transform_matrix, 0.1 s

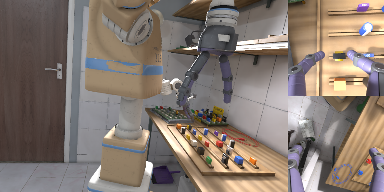R 241 -342 1140, 0 0 -100, 77 64 0, 126, tips 0 -74 146, 0 74 147. L 308 357 887, 49 17 -86, 32 -95 -1, 43, tips 0 30 146, 0 -30 147. Base. Camera 158 -745 1204, -14 97 -19, 98 16 11
right matrix: -0.644 0.765 0.003 0.241 0.765 0.644 0.001 -0.342 -0.001 0.003 -1.000 1.140; gripper: 0.126; thumb: 0.000 -0.074 0.146; index: 0.000 0.074 0.147
left matrix: 0.811 0.321 0.490 0.308 0.271 -0.947 0.171 0.357 0.519 -0.006 -0.855 0.887; gripper: 0.043; thumb: 0.000 0.030 0.146; index: 0.000 -0.030 0.147
base: 0.000 0.000 0.000

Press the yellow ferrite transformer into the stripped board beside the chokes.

right matrix: -0.644 0.765 0.003 0.241 0.765 0.644 0.001 -0.342 -0.001 0.003 -1.000 1.139
left matrix: 0.813 0.313 0.490 0.308 0.268 -0.950 0.162 0.350 0.516 0.000 -0.856 0.888
